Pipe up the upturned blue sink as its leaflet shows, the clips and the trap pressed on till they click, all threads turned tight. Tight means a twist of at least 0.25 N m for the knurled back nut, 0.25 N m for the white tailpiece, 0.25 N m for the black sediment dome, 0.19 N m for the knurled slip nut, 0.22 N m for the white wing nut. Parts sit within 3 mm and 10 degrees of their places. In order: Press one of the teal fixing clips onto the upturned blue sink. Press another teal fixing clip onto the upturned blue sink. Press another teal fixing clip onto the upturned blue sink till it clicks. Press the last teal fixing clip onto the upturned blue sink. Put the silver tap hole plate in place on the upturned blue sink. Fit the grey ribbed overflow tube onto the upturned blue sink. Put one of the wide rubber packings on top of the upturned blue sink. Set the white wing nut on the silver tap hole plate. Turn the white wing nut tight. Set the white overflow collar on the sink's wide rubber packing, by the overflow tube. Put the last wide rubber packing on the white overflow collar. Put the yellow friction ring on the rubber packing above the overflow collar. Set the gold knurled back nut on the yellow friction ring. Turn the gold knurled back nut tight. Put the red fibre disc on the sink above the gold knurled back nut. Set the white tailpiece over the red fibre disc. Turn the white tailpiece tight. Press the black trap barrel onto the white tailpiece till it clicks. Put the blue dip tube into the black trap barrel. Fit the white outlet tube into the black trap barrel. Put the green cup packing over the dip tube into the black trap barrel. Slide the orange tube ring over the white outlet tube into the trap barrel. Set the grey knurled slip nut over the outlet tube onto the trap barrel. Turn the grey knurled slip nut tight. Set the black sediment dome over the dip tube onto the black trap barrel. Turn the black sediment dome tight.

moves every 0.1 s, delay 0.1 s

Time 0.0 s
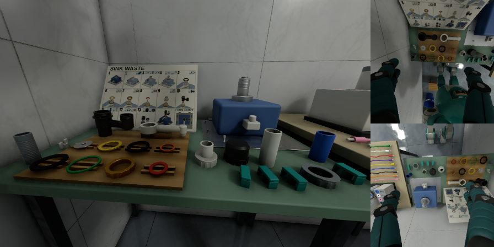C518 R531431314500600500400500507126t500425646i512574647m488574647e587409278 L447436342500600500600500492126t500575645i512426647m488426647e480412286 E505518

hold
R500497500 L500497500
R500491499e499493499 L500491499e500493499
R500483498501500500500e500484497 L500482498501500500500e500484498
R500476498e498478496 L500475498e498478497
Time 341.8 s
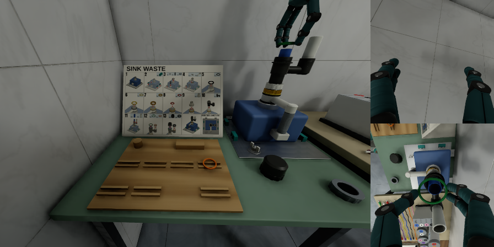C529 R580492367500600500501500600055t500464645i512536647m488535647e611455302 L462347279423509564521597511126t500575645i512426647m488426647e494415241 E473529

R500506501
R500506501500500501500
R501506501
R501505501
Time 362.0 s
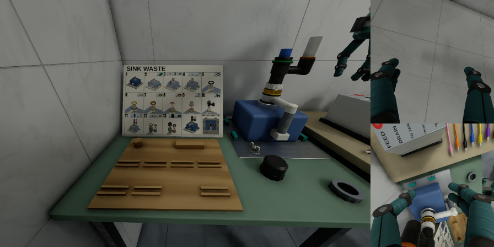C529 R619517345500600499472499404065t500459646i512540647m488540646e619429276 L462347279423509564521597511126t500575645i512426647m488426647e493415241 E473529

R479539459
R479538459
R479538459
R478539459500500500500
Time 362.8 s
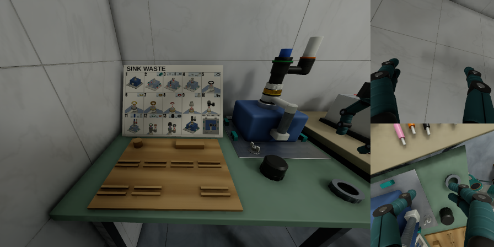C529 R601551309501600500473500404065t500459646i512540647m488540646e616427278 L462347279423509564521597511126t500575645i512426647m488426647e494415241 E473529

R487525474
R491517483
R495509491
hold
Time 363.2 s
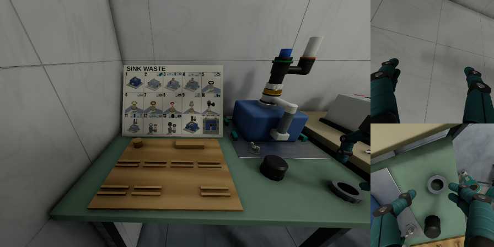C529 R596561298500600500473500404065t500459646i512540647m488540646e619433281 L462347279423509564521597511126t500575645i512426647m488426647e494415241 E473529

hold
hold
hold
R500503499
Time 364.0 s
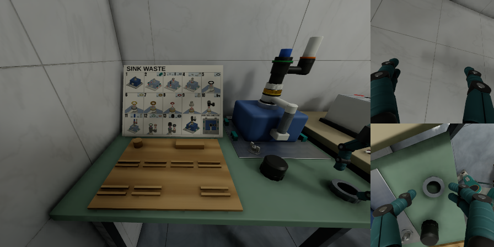C529 R595567297500600500472500404065t500459646i512540647m488540646e621439282 L462347279423509564521597511126t500575645i512426647m488426647e494415241 E473529

R500515499
R500510500501500500500
R500505500
R500502500
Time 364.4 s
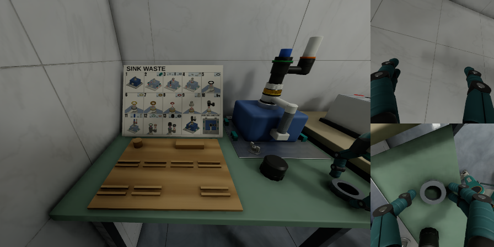C529 R595571297500600501472501404065t500459646i512540647m488540646e623444283 L462347279423509564521597511126t500575645i512426647m488426647e494415241 E473529

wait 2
Rt500504500i500496500m500496500
Rt500505500i500495500m500495500
Rt500505500i500495500m500495500
Rt500505500i500495500m500495500
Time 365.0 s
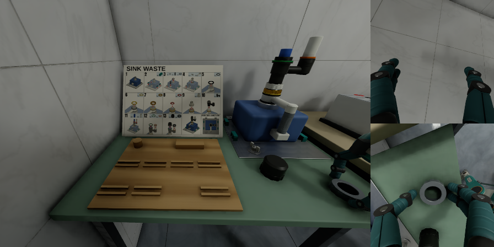C529 R595571297500600501472501404058t500462646i512537647m488537646e623444283 L462347279423509564521597511126t500575645i512426647m488426647e494415241 E473529

Rt500505500i500495500m500495500
Rt500505500i500495500m500495500
Rt500505500i500495500m500495500
Rt500500499i500494500m500501500
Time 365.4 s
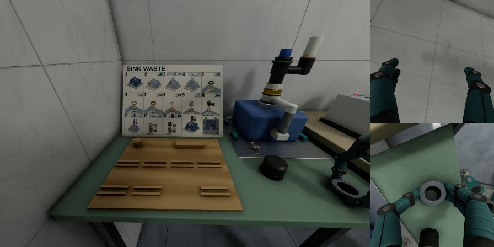C529 R595571297500600501472501404048t500467646i512531647m488532647e623444283 L462347279423509564521597511126t500575645i512426647m488426647e494415241 E473529

Rt500505499i500496499m500497500
Rt500511498i500494498m500493499
Rt500516496i500491497m500490498
Ri500490498
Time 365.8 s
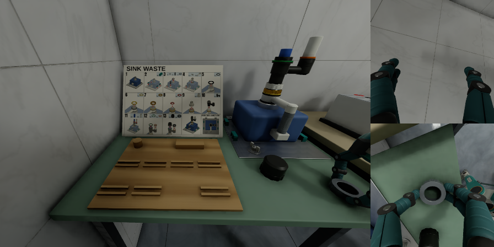C529 R595571297500600501472501404046t500469645i512531647m488532647e623444283 L462347279423509564521597511126t500575645i512426647m488426647e494415241 E473529

Ri500489498m500489498
hold
Rt500513497
R500499500
R500495500
R500489500
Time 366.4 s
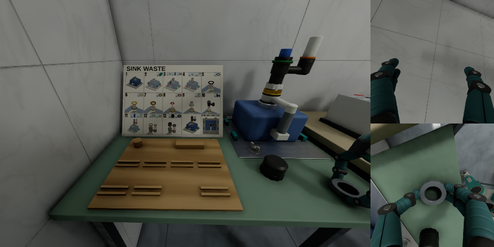C529 R595571297500600501472501404045t500469645i512531647m488532647e622443283 L462347279423509564521597511126t500575645i512426647m488426647e494415241 E473529

R499479500
R500471500
R500467500
R500468499e485466488
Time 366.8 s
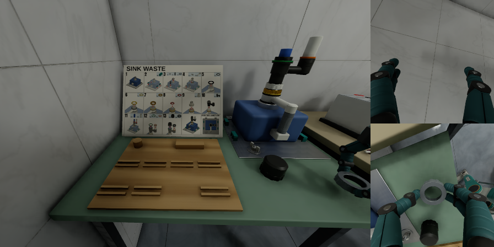C529 R595561297500600501472501404045t500469645i512531647m488532647e617430280 L462347279423509564521597511126t500575645i512426647m488426647e493415241 E473529

R499476499
R500485500
R500493500
hold
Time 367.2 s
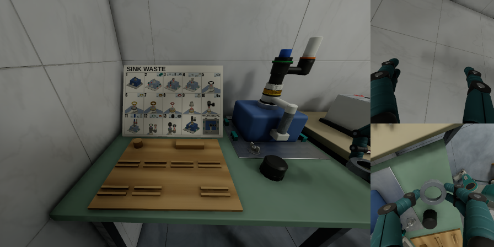C529 R596552297500600501472501404045t500469645i512531647m488532647e613423277 L462347279423509564521597511126t500575645i512426647m488426647e494416241 E473529

hold
hold
R500493500
R500485500
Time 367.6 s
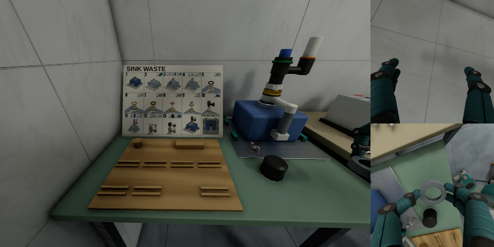C529 R595551297500600501472501404045t500469645i512531647m488532647e613422277 L462347279423509564521597511126t500575645i512426647m488426647e494415241 E473529

R500475500
R500470500499500501500
R499473499
R499481499
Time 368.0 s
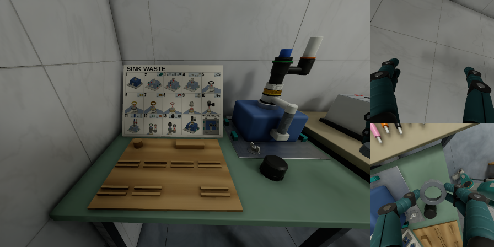C529 R595539297500600500472500404045t500469645i512531647m488532647e608412269 L462347279423509564521597511126t500575645i512426647m488426647e494415241 E473529

R500490500
hold
hold
hold
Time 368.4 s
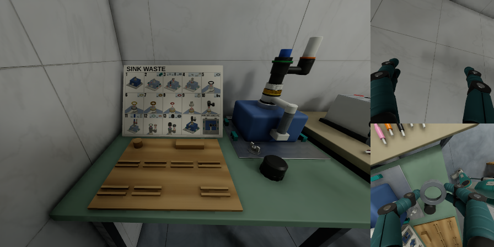C529 R595537297500600500472500404045t500469645i512531647m488532647e607411266 L462347279423509564521597511126t500575645i512426647m488426647e494415241 E473529

hold
R500500501
R498499506500501500500e504504499
R495497513500503500500e509507499
R493495519500504499500e512510500
R490492525500505499500e514514502
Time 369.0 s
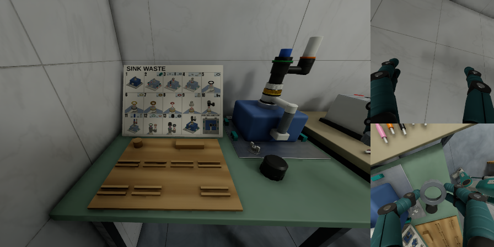C529 R594535301500600500469500405045t500469645i512531647m488532647e611413266 L462347279423509564521597511126t500575645i512426647m488426647e494415241 E473529

R487488530499506499500e516517504
R484482534500507499500e516520505
R481476536501509499500e516522507
R478470537501510500500e515523510
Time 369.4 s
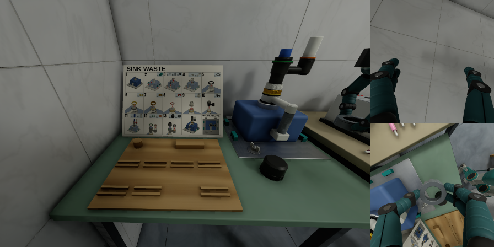C529 R588529314502600500461500408045t500469645i512531647m488532647e618422268 L462347279423509564521597511126t500575645i512426647m488426647e494415241 E473529

R477463535501510500500e512524513
R477458531501510500500e509524515
R477455526500510500500e506522517
R479452521500510500500e503520518
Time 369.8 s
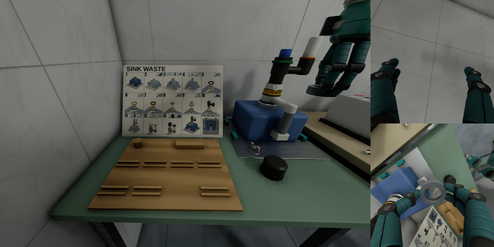C529 R578512329501600500447501415045t500469645i512531647m488532647e622432274 L462347279423509564521597511126t500575645i512426647m488426647e494415241 E473529

R482454515500509500500e500517518
R485457509500508501500e498513516
R488461505500507501500e498511514
R491468503500505501500
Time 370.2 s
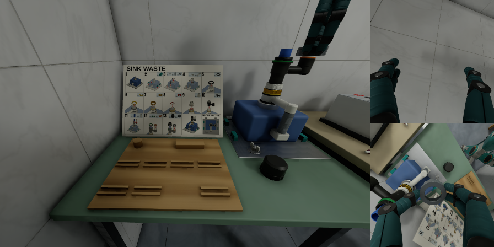C529 R570492335500600500436500423045t500469645i512531647m488532647e622438281 L462347279423509564521597511126t500575645i512426647m488426647e494415241 E473529

R494476501500504500500
R497485500
R499493500500501500500
hold
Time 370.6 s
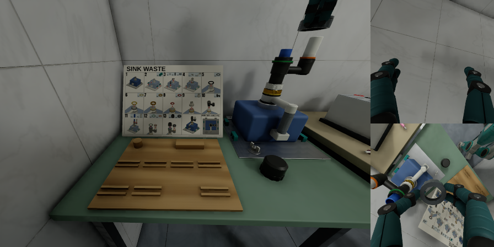C529 R568483335500600500432500426045t500469645i512531647m488532647e621439284 L462347279423509564521597511126t500575645i512426647m488426647e494415241 E473529

hold
hold
R500498501
R502494502500499500500
R507488506500497500500
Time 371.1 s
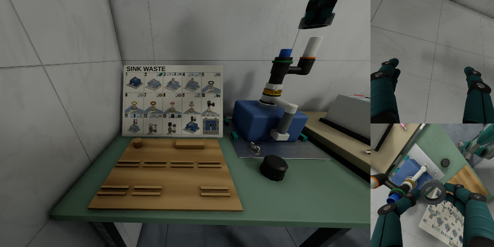C529 R568482335500600500432500426045t500469645i512531647m488532647e621439284 L462347279423509564521597511126t500575645i512426647m488426647e494415241 E473529

R513484512499495500500
R521481521499491500500
R528480529500488500500
R533485534500486500500
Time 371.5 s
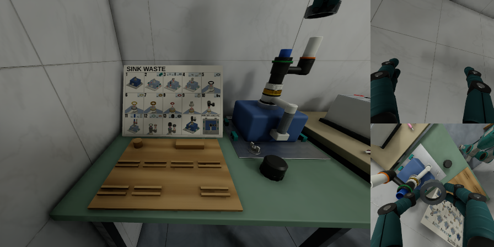C529 R575475342500600500441499420045t500469645i512531647m488532647e619442288 L462347279423509564521597511126t500575645i512426647m488426647e494415241 E473529

R536493535500485500500
R537503536500485500500
R536511536500485500500
R532516532500486500500
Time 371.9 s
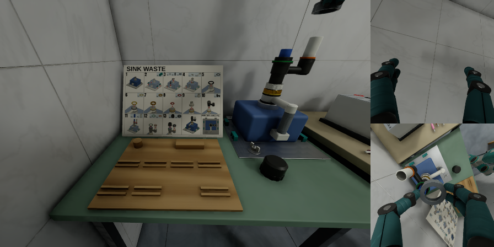C529 R591473358499600499460498409045t500469645i512531647m488532647e615447296 L462347279423509564521597511126t500575645i512426647m488426647e494415241 E473529

R527516528500488500500
R520513520501491500500
R512508512501495499500
R506504506501498499500
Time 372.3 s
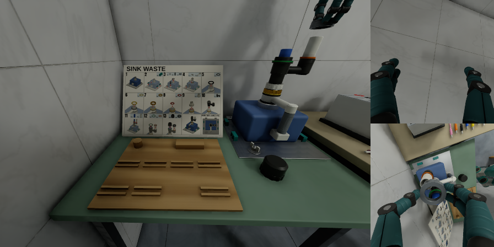C529 R601479368498600498475498403045t500469645i512531647m488532647e611450301 L462347279423509564521597511126t500575645i512426647m488426647e494415241 E473529

hold
hold
hold
hold
R500501501
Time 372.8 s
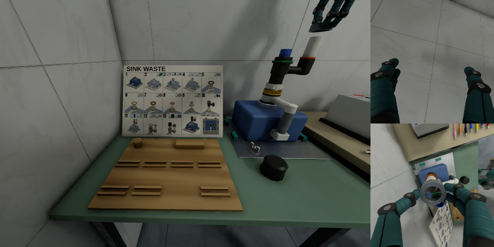C529 R602480369498600499476498403045t500469645i512531647m488532647e611450301 L462347279423509564521597511126t500575645i512426647m488426647e494415241 E473529

R501503502501500499500
R501504503
R501504503502500499500
R501505502
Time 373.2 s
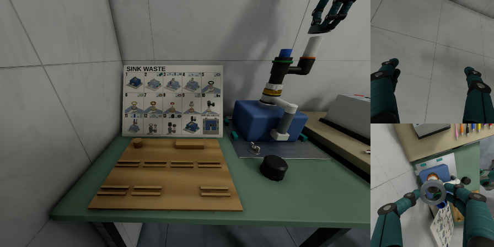C529 R602482370500600501476500403045t500469645i512531647m488532647e611451301 L462347279423509564521597511126t500575645i512426647m488426647e494415241 E473529

R501505500
R500505500
R500505500
R500505500
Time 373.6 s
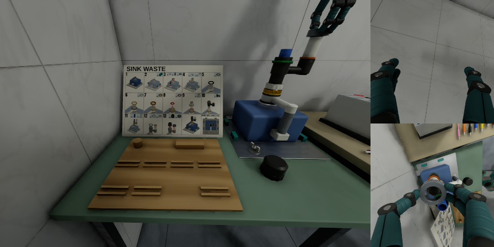C529 R602484370500600501476501403045t500469645i512531647m488532647e612451300 L462347279423509564521597511126t500575645i512426647m488426647e494415241 E473529

R500505500m500488497
R499505500
R499505500
R500506500
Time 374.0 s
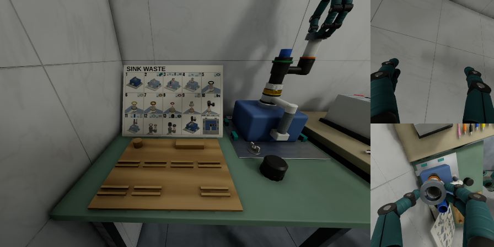C529 R602486370500600501476501403045t500469645i512530647m488531646e612451299 L462347279423509564521597511126t500575645i512426647m488426647e494415241 E473529

R500506500
R500505500
R500505500
R500506500
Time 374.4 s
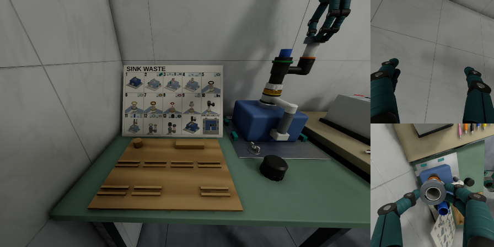C529 R602489370500600501476501403045t500469645i512530647m488531646e613452299 L462347279423509564521597511126t500575645i512426647m488426647e494415241 E473529

R500506500
R500505500
R500505500
R500506500
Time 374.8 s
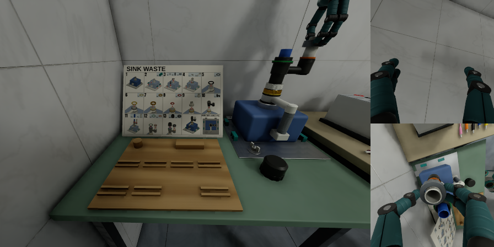C529 R602491370500600501476501403045t500469645i512530647m488531646e614452298 L462347279423509564521597511126t500575645i512426647m488426647e494415241 E473529

R500506500
R500505500
R500505500
R500506500
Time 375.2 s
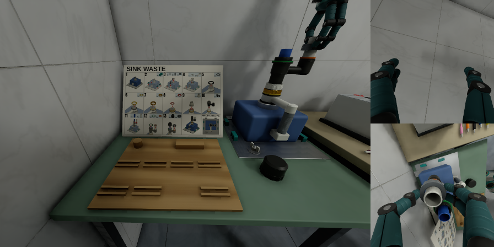C529 R602493370500600501476501403045t500469645i512530647m488531646e614452298 L462347279423509564521597511126t500575645i512426647m488426647e494415241 E473529

R500506500
R500506500
R500505500
R500505500
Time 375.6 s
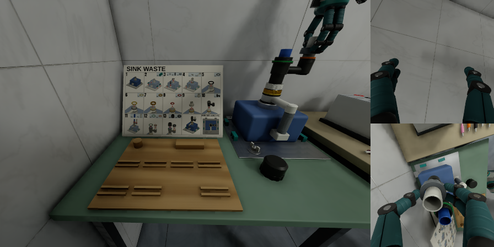C529 R602496370500600501476501403045t500469645i512530647m488531646e615453297 L462347279423509564521597511126t500575645i512426647m488426647e494415241 E473529

R500506500
R500506500
R500505500
R500505500
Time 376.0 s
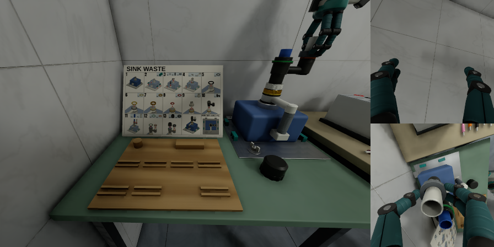C529 R602498370500600501476501403045t500469645i512530647m488531646e615453297 L462347279423509564521597511126t500575645i512426647m488426647e494415241 E473529

hold
R500501501
R500501501
hold
R500501501500504499500e499497500
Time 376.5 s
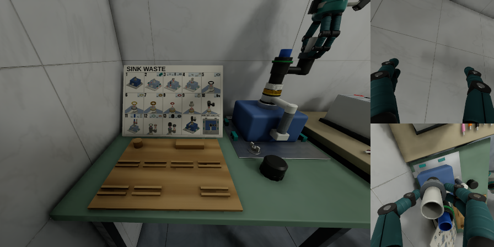C529 R602499370500600501476501403045t500469645i512530647m488532646e615453297 L462347279423509564521597511126t500575645i512426647m488426647e494415241 E473529

R499502501500523499500
R498502501501545500500
R498502501501555501500
R498502501501557501500
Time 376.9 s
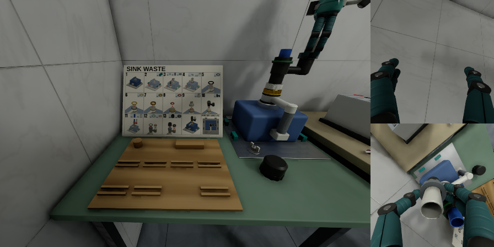C529 R602499370500600501429500430045t500469645i512530646m488531646e615452297 L462347279423509564521597511126t500575645i512426647m488426647e494415241 E473529

R498502501501558500500
R499502501501558500500
R499502501501557500500
R499502501500558500500
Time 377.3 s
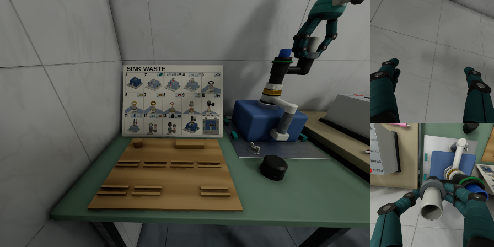C529 R602499370500600501400500507045t500468645i512530646m488531646e616452297 L462347279423509564521597511126t500575645i512426647m488426647e494415241 E473529

R499502501500558501500
R500502501501558501500e500496500
R500502501501557500500
R500502501500557500500
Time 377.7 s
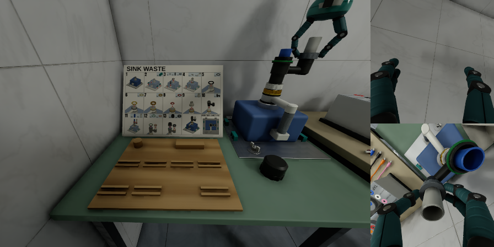C529 R602499370500600501440499580045t500468645i512530646m488531646e615451297 L462347279423509564521597511126t500575645i512426647m488426647e494415241 E473529

R500502501500558501500
R500502501501558501500
R500501501501557500500
R500501501501557500500
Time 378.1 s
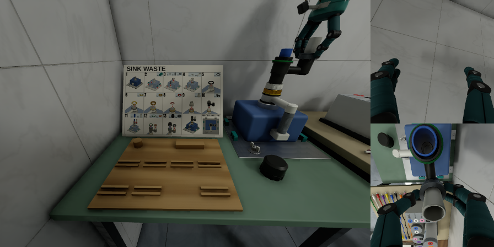C529 R602500370500600500521500598045t500469645i512530647m488531646e615452297 L462347279423509564521597511126t500575645i512426647m488426647e494415241 E473529

R500501501501557500500
R500501501501557500500
R500501501501557500500
R500501500501557500500e501496497
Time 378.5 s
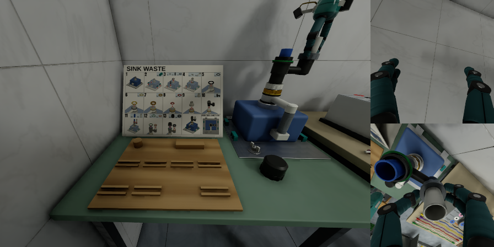C529 R601500370500600500588500548045t500469645i512530647m488532646e615452297 L462347279423509564521597511126t500575645i512426647m488426647e494415241 E473529

R500501500501557500500
R500501500501557500500
R500502500500557500500
R500502500500557500500
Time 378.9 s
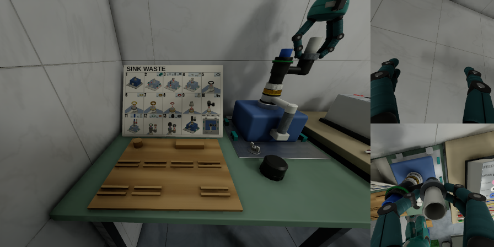C529 R602500370499600501594501465045t500469645i512531647m488532646e615451297 L462347279423509564521597511126t500575645i512426647m488426647e494415241 E473529

R500501500500557499500
R499501500500553500500
R499501500500534500500
hold
